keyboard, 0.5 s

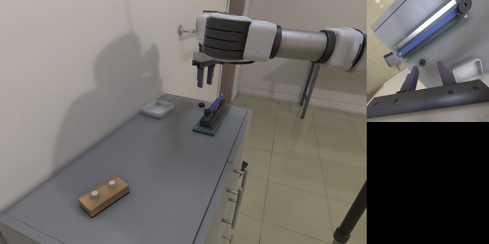R 94 293 867, -1 100 0, -70 0 -71, 46. Base. Camera 419, 2 48 88, 100 -3 0

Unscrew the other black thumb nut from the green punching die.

> s65 e62
